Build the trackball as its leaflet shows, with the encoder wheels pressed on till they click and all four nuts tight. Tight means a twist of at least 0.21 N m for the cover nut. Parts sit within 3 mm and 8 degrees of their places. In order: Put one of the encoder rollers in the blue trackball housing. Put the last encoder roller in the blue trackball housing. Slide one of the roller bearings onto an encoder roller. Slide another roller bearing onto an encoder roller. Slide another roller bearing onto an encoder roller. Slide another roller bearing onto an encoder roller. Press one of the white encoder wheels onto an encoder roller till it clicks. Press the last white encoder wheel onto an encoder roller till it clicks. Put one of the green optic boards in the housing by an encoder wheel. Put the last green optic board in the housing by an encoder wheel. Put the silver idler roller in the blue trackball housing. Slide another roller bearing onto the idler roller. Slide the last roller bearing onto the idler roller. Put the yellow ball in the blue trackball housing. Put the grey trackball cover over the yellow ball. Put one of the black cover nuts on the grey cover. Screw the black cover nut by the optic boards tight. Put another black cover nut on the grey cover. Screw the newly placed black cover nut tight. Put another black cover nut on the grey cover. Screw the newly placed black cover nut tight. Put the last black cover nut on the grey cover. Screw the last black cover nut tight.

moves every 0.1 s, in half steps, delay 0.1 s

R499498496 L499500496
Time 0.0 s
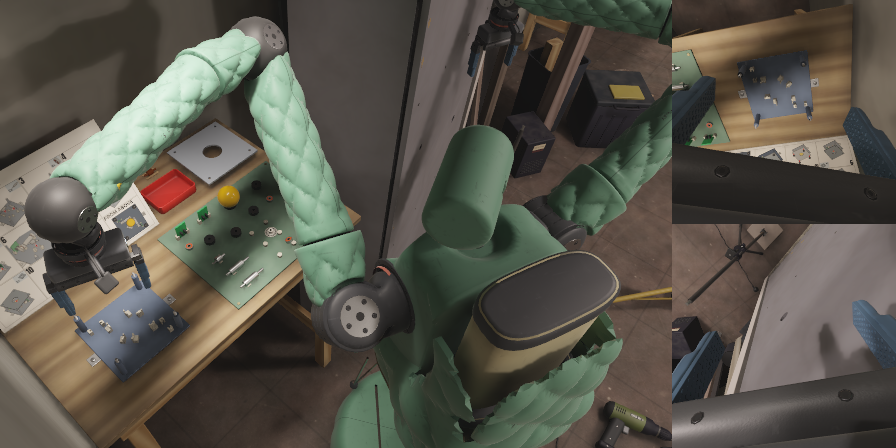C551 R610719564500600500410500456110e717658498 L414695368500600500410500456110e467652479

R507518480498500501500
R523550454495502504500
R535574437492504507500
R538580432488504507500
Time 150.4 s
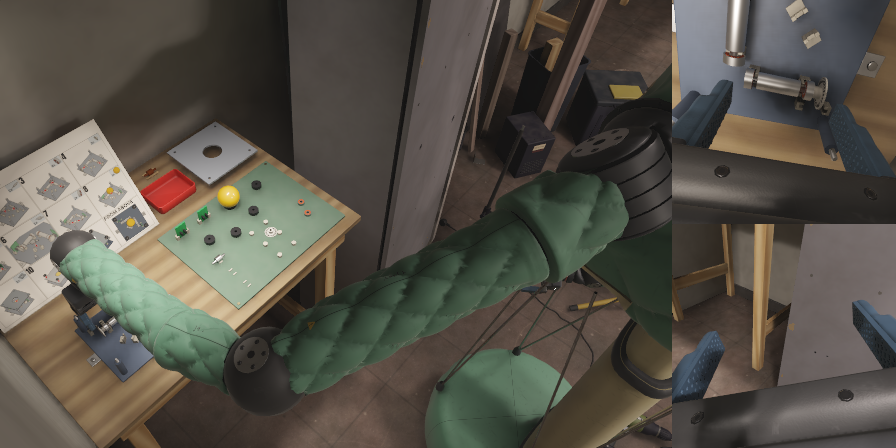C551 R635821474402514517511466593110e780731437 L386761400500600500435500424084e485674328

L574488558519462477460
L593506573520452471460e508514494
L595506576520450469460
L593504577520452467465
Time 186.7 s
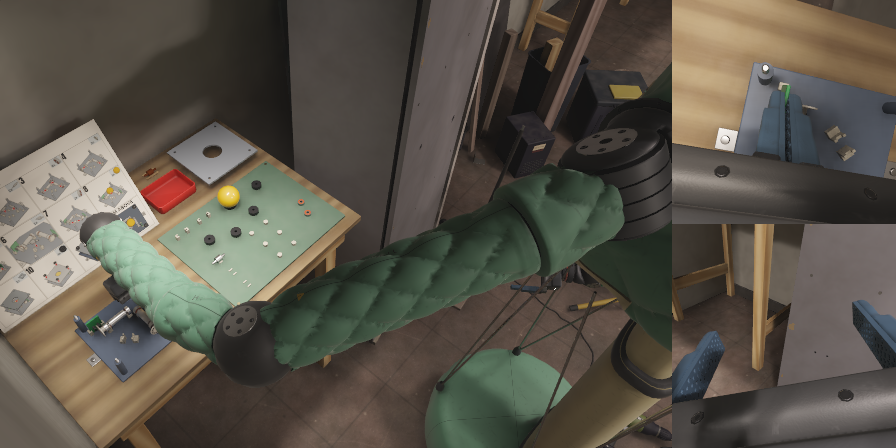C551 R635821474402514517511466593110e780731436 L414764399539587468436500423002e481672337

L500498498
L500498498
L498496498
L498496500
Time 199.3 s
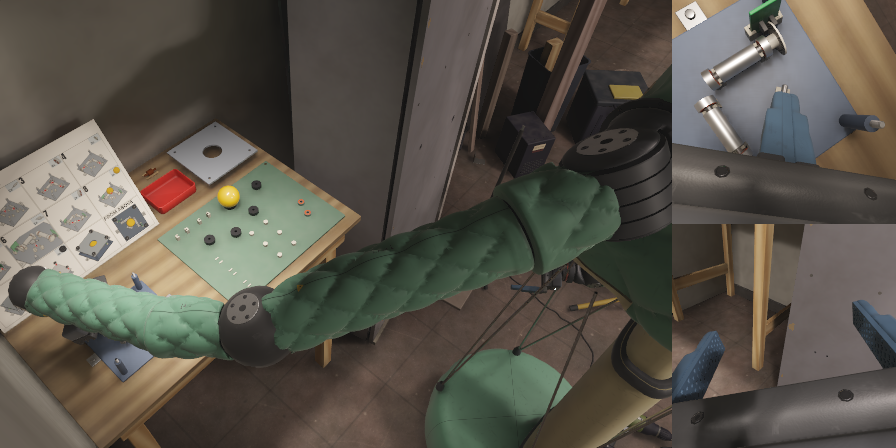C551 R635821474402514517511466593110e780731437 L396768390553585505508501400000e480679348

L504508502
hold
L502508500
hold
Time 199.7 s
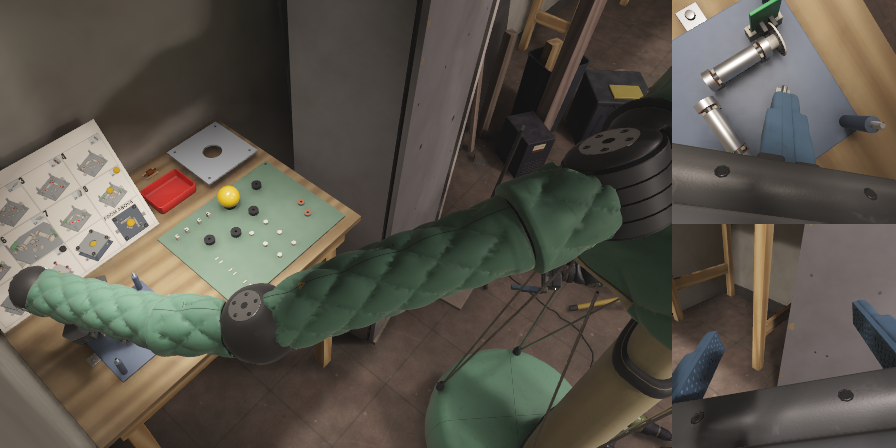C551 R635821474402514517511466593110e780731437 L397768390553584505508501400000e479679349

hold
hold
hold
L506504502
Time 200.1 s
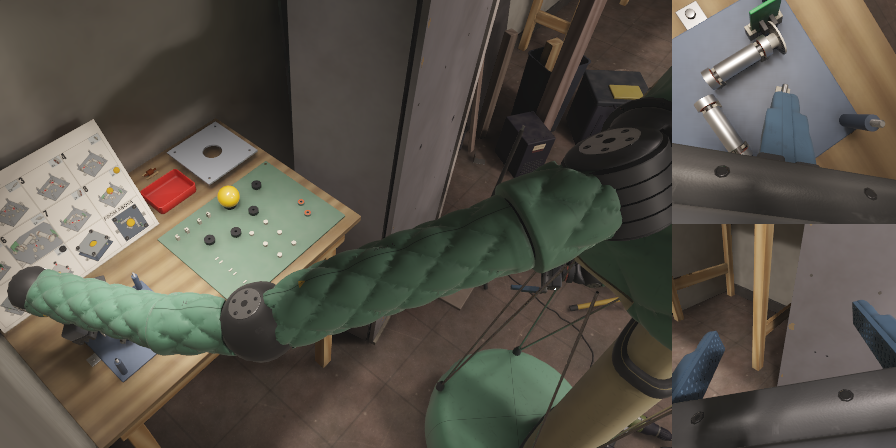C551 R635821474402514517511466593110e780731436 L396768390554584505508501400000e479679350

L506498502
L504494502
L504488500498500502525
L508486502
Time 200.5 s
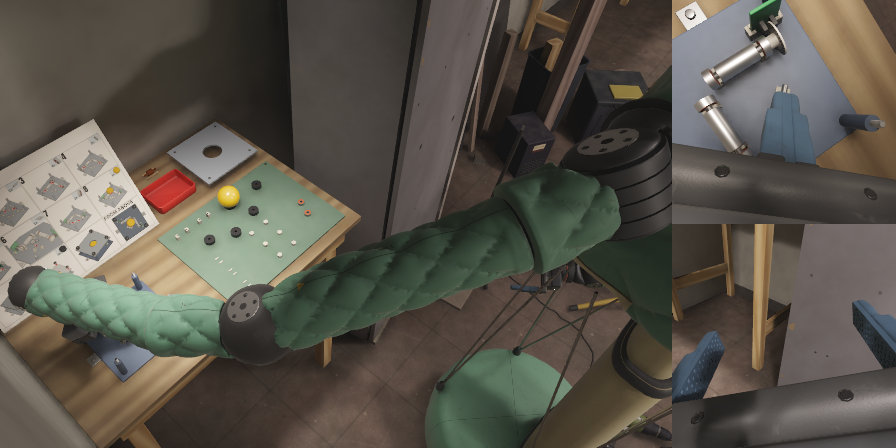C551 R635821474402515517511466593110e780731436 L396767390553584504508500400000e480678348

L510486501
L508488500
L506490500
Le495494512
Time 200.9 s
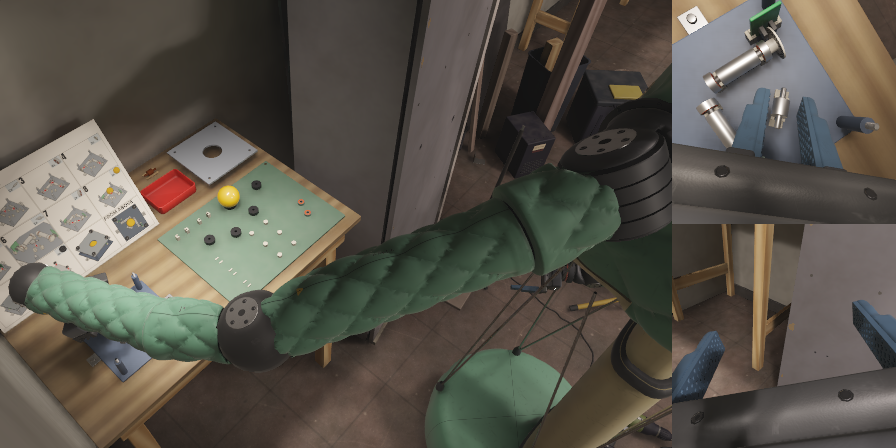C551 R635821474402514517511466593110e780731436 L397766390553585504508500400025e480677345

L504496500
hold
hold
hold
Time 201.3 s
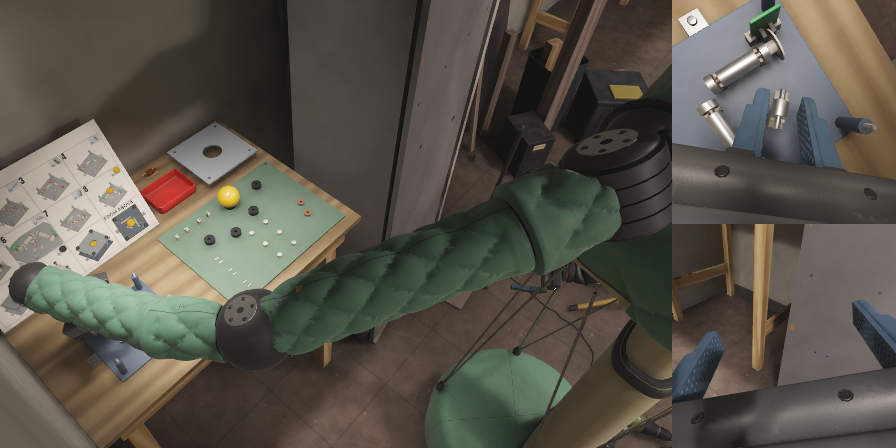C551 R635821474402514517511466593110e780731437 L397766390553585504508500400025e479676345

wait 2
L506494500
hold
L504496500
hold
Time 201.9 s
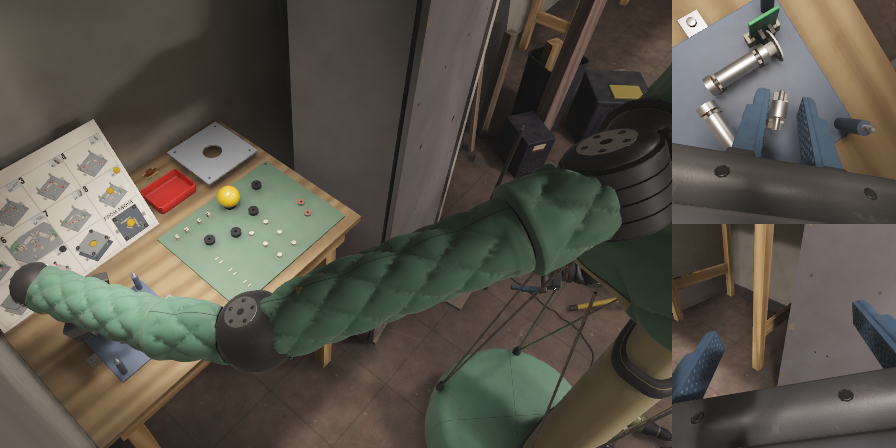C551 R635821474402514517511466593110e780731437 L397765390553585504508500400025e480676344

hold
L504506500501500510500
L504514500499500520500
L504518498499502524500
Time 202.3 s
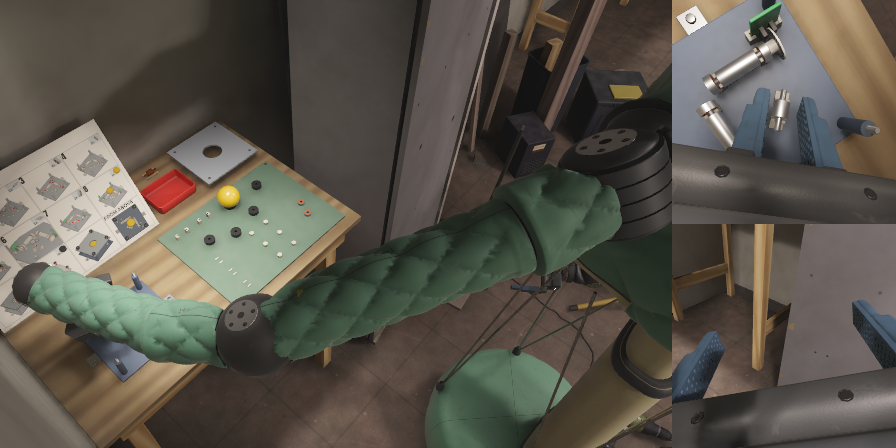C551 R635821474402514516511466593110e780731437 L397767390547588504508500400025e481675340

L504518500499502522500
L502512500499500514500
L502506500
L502502502
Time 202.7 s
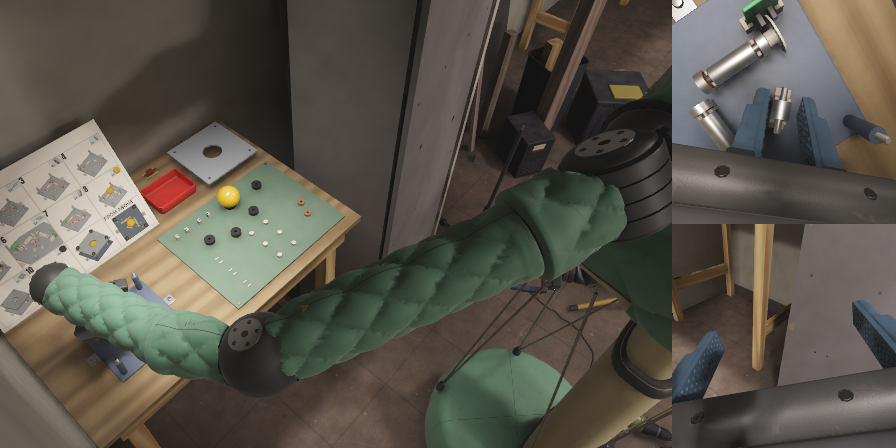C551 R635821474402514517511466593110e780731437 L398771390537593503507500400025e482674335

L502500502
L504498500
hold
hold
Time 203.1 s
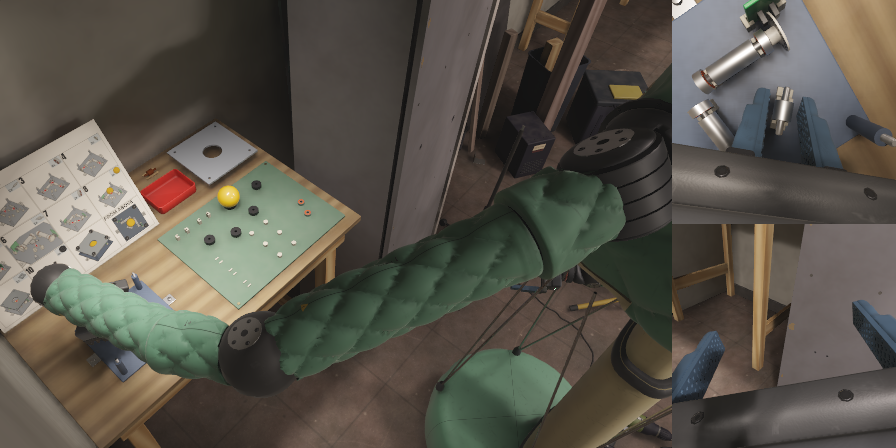C551 R635821474402514517511466593110e780731437 L398772390538593503507500400025e482675335

hold
L502496500
L500496502500500500486
hold
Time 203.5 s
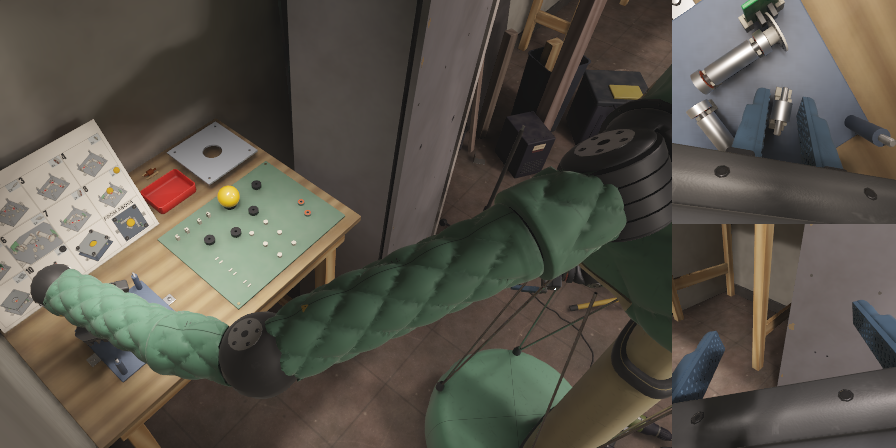C551 R635821474402514517511466593110e780731437 L397772390538593503507500400025e482675335

hold
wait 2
L504496500500500502495
L504496500500500502504
L504496500500500500500
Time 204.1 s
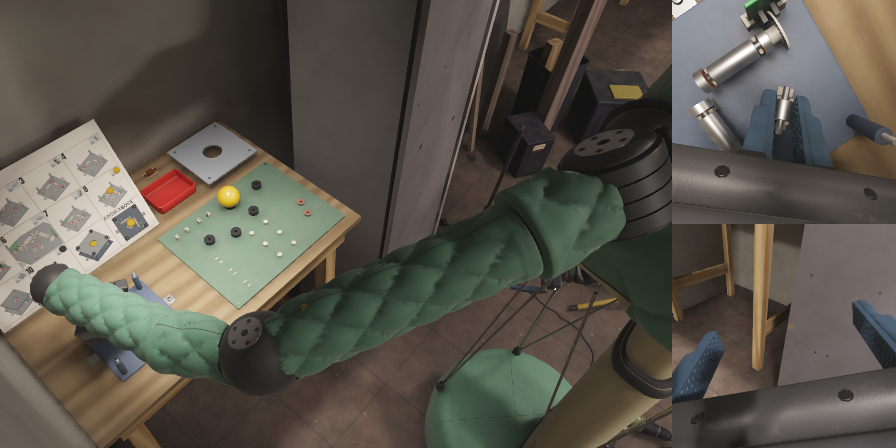C551 R635821474402514517511466593110e780731437 L397772390537593503507500400015e482675335

hold
L504496500500500498500
L502494500501500488500
L502490500501500478500
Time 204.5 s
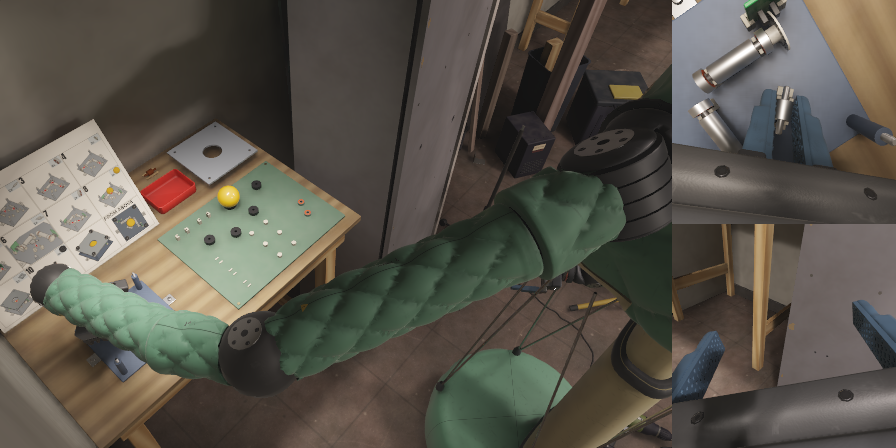C551 R635821474402514517511466593110e780731437 L397772390539592503507500400015e482676337

L502490500500500474500
L502490500500500474500
L502492500501500484500
hold
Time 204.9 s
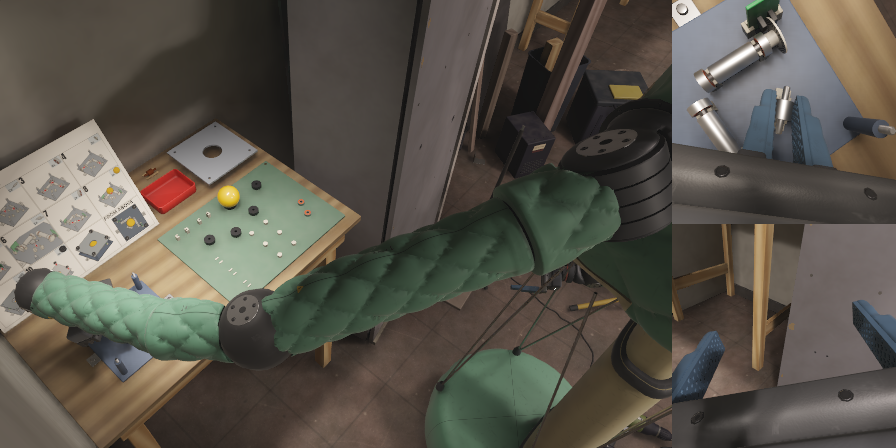C551 R635821474402514517511466593110e780731437 L397771390555583504507500400015e479680351

L504494498
hold
hold
L504496500
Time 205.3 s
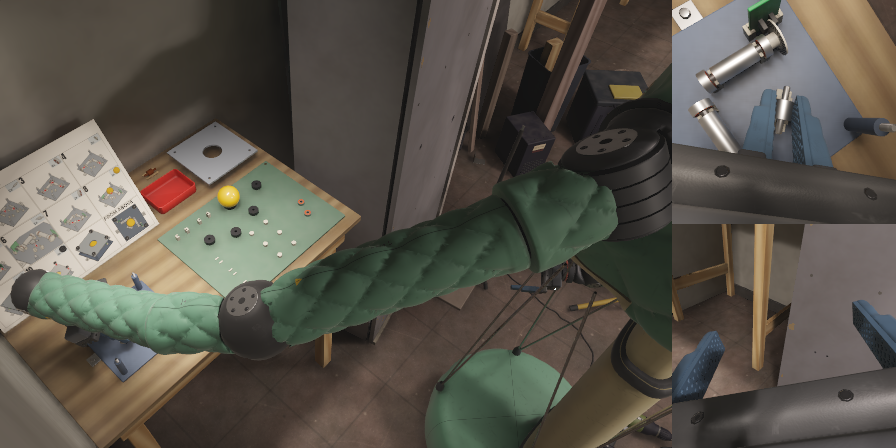C551 R635821474402514517511466593110e780731436 L397770390556583504507500400015e479680351

hold
L504498500
L504498500500500498500
L506500500
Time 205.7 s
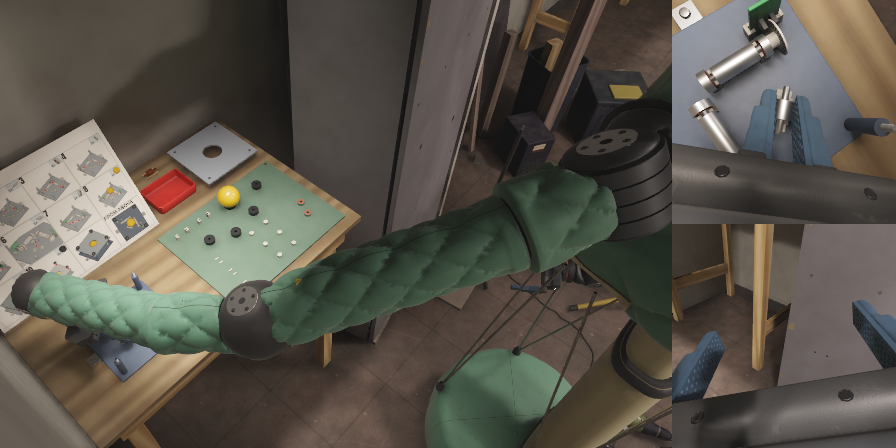C551 R635821474402514517511466593110e780731436 L397771390556583504507500400015e479680352

L504502500500500498500
L504502500
hold
hold
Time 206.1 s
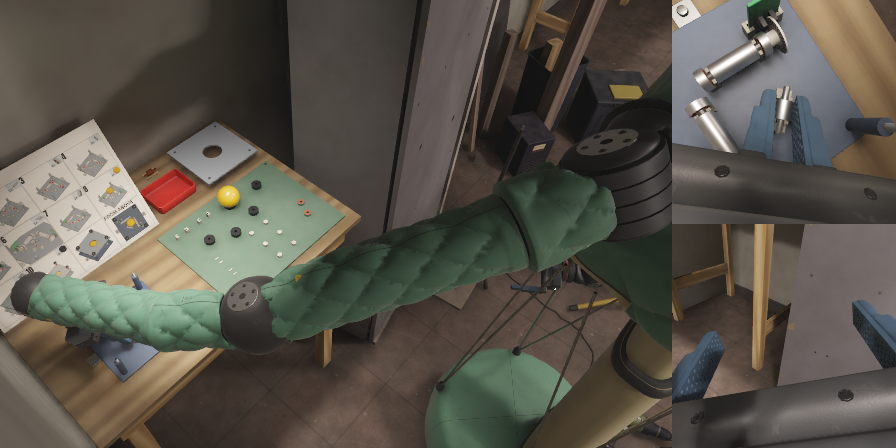C551 R635821474402514517511466593110e780731436 L397772390557582504507500400015e479681354

hold
L504494500500500500510
L504494500500500500507
hold
hold
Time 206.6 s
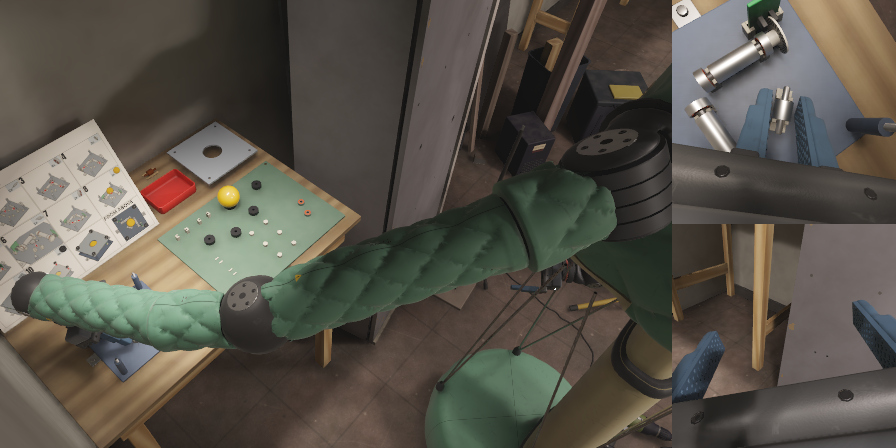C551 R635821474402514517511466593110e780731436 L397772390557582504507500400023e479681354

L502480500
L500454500
L515440515502496498505
L547450543504492496500
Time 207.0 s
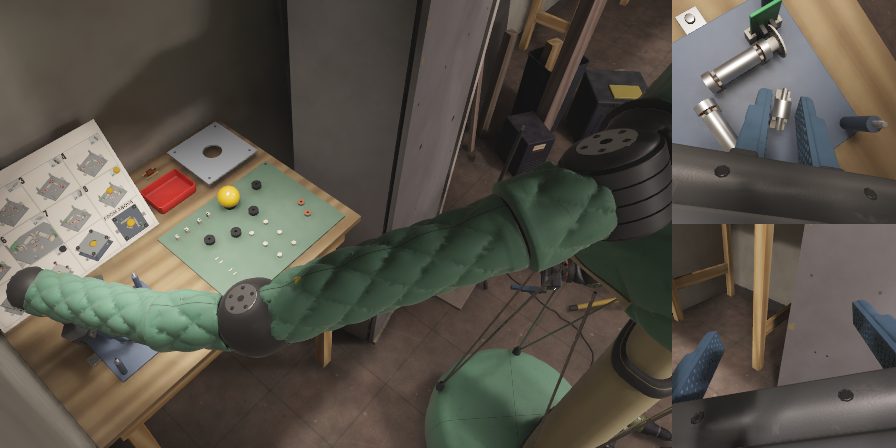C551 R635821474402514517511466593110e780731436 L398765391558582505508500400022e479678349

L572458566504488494500
L579462573504488492500e511490455
L579464577505486490500e508492467
L579470579505486490500e508498473
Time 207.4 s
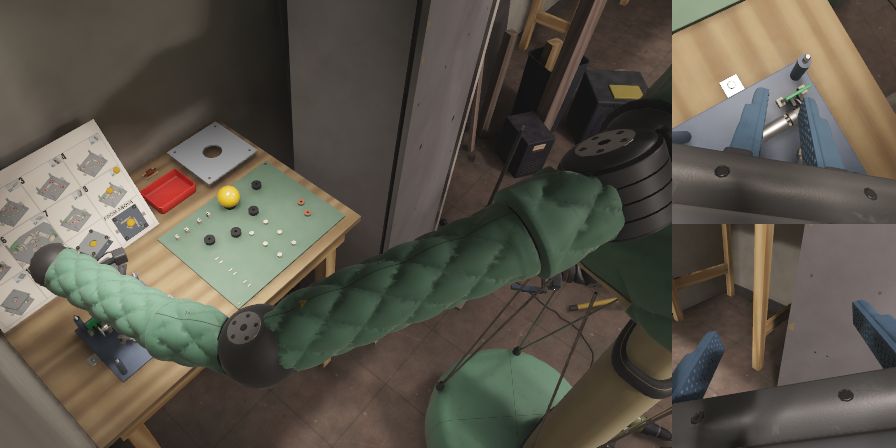C551 R635821474402514517511466593110e780731436 L411758404560579511515502401027e481676339

L579476577505486490500e509504479
L581480577505486490500e509506483
L583486579505486490500e507510490
L583492579505486490500
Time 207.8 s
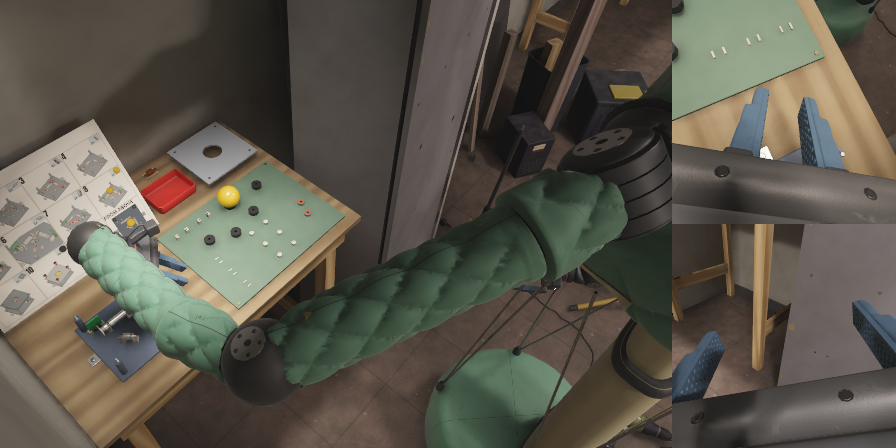C551 R635821474402514517511466593110e780731437 L427754420564574519525503403027e483675332

L581494579503486490500
L581494579503486490500
L581496579505488490500
L581496579505488488500e503518510
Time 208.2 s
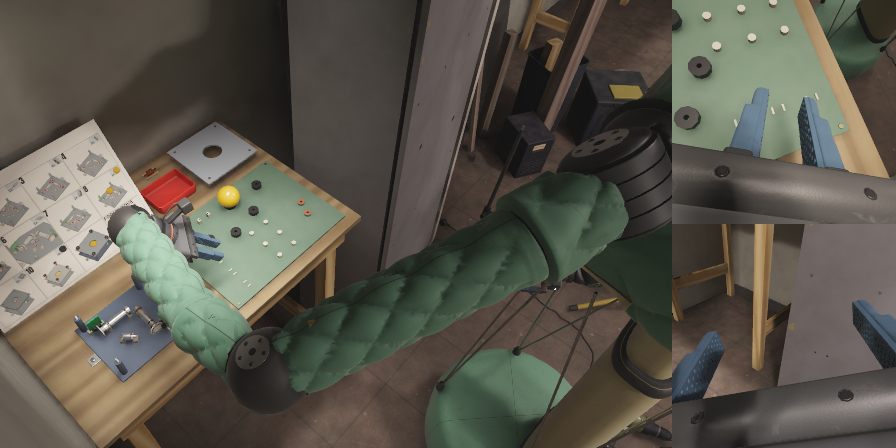C551 R635821474402514517511466593110e780731437 L444753437567569527534504406027e485677330

L581496577505488488500
L579496577503486490500
L581502577503486490500
L579506575505488488500
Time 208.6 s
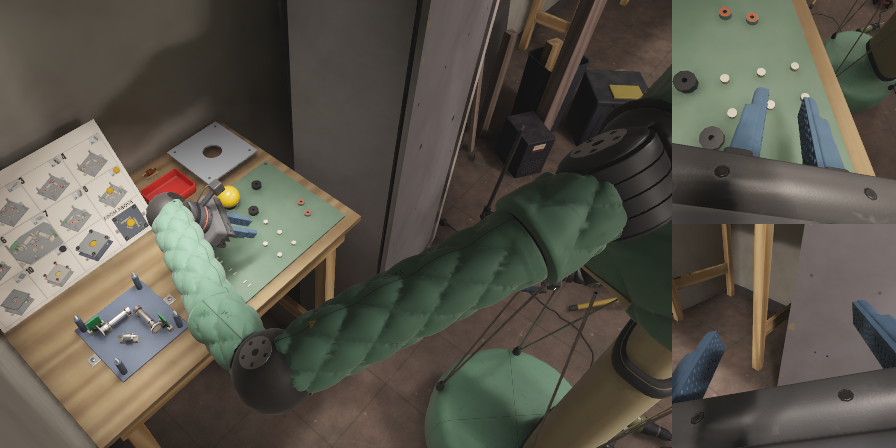C551 R635821474402514517511466593110e780731436 L463754456570562536544503410027e486683332

L579516573505490488500
L577524574503488490500e506538530
L575530574503488490500e508540534
L575532574503488490500e510546535
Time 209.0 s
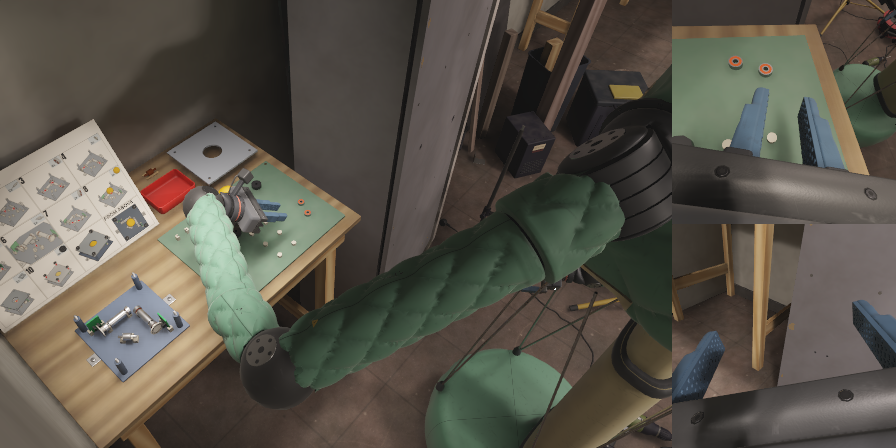C551 R635821474402514517511466593110e780731436 L479759471571555544551501414027e488690338

L566540562503490490500e514548533
L547548543502494494500
L530542526502496496500
L513520511
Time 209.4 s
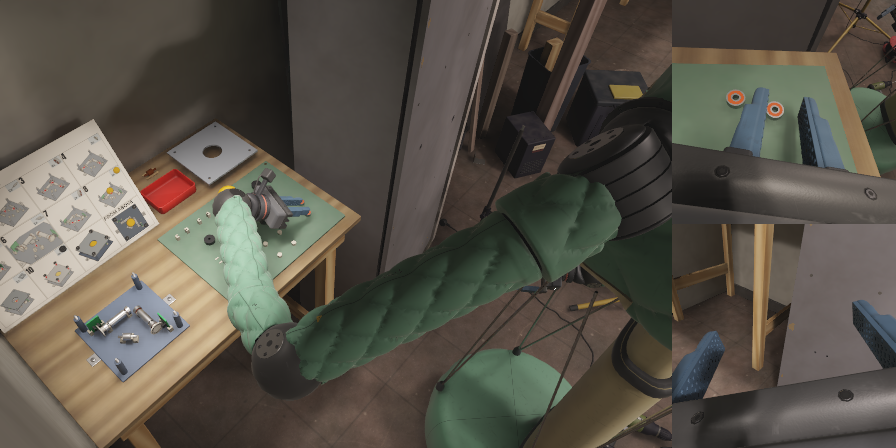C551 R635821474402514517511466593110e780731436 L489769482572550548556499417027e491699344

hold
hold
L504496500
Le506512502
Le520532501
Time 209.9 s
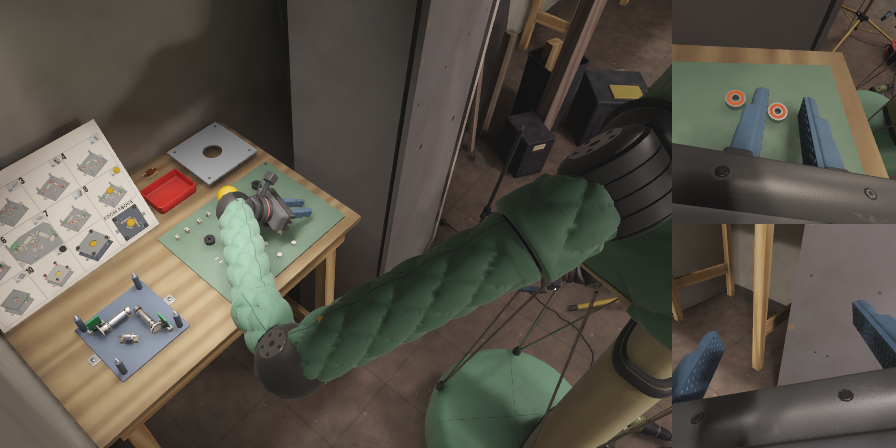C551 R635821474402514517511466593110e780731436 L489769482572550549556500417027e491701344

Le530548500
Le536556502
Le538558504
Le541556508
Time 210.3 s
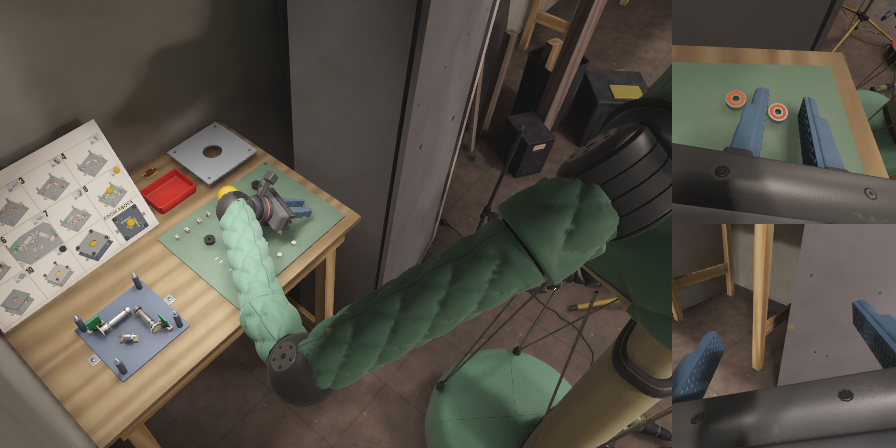C551 R635821474402514517511466593110e780731436 L489769482572550548556500417027e499711343

Le543556511
Le543558513
Le545558517
Le547558521
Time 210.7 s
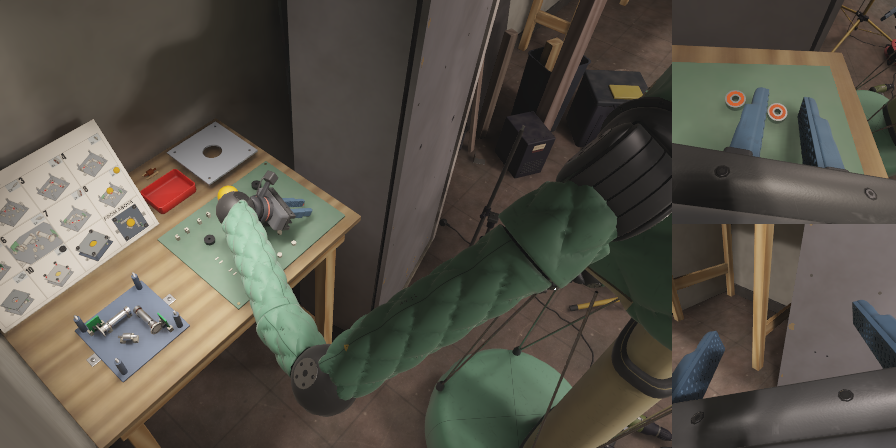C551 R635821474402514517511466593110e780731436 L489769482572550549556500417027e508723345

Le550558525
Le552558529
Le554558535
Le554554539
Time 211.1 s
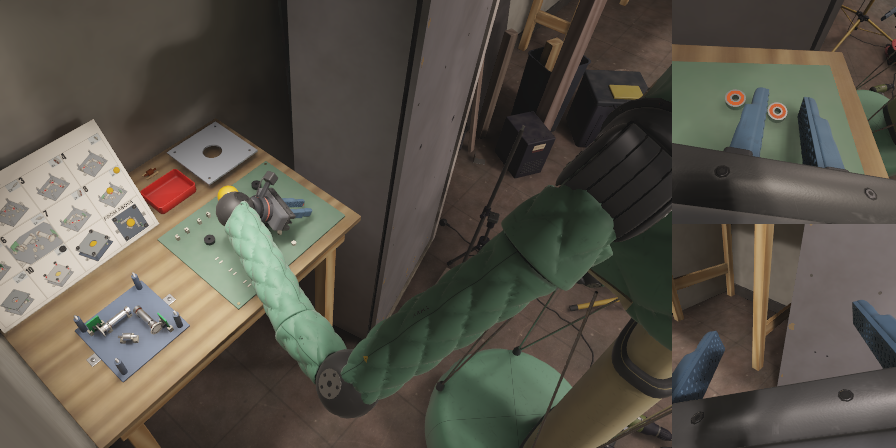C551 R635821474402514517511466593110e780731436 L489769482572550549556500417027e519735350

Le555552543
Le555550547
Le555548551
L502496502e553544555
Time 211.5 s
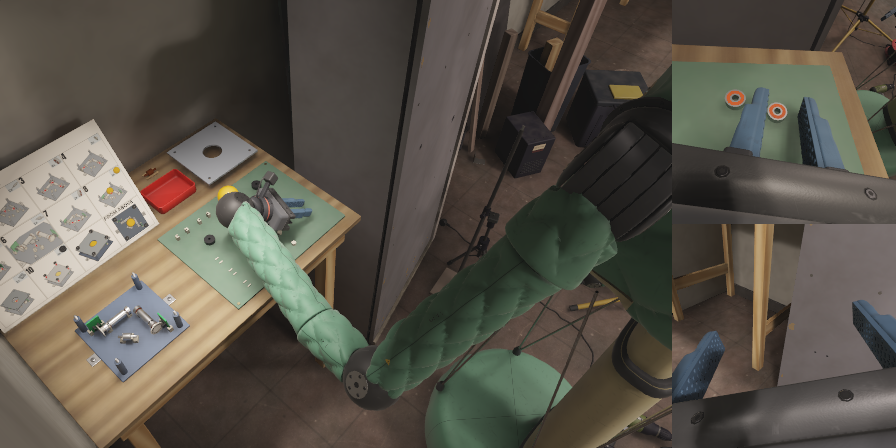C551 R635821474402514517511466593110e780731436 L489769482572550549556500417027e531746359

Le547536551
hold
hold
hold
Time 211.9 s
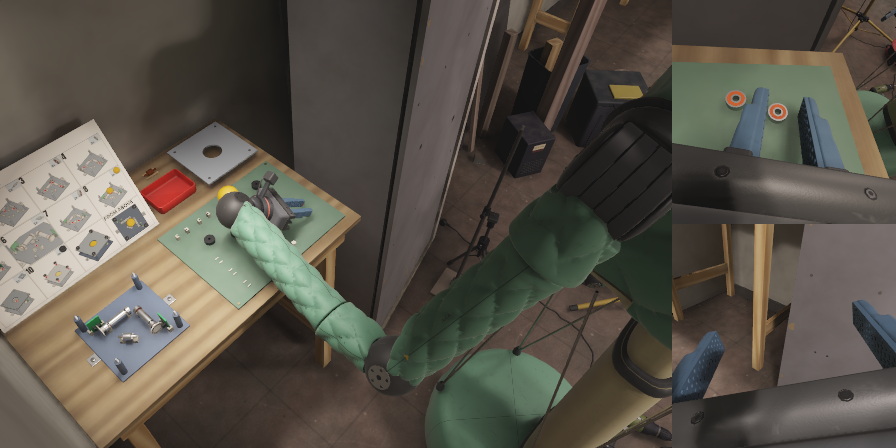C551 R635821474402514516511466593110e780731436 L489769482572550549556500417027e538751366

L504500500
L508514506e494496494
L513528509e485490487
L510524507e487492491
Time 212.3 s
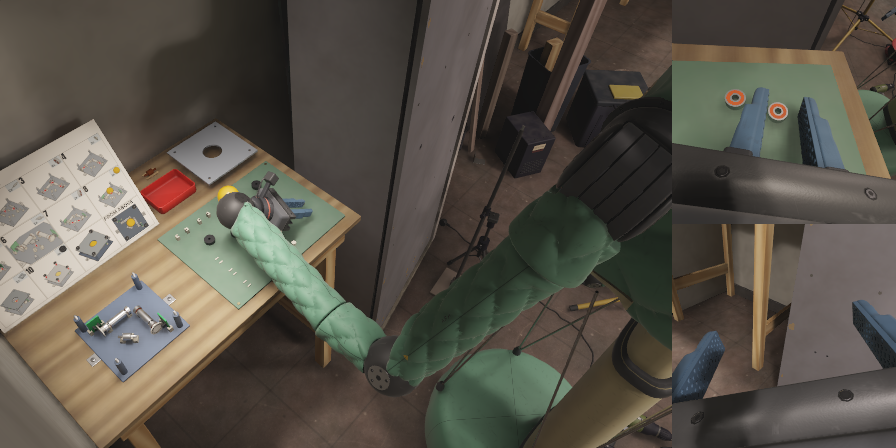C551 R635821474402514517511466593110e780731436 L490772483572550549556500417027e536750364

hold
L504500500
L504500500
hold
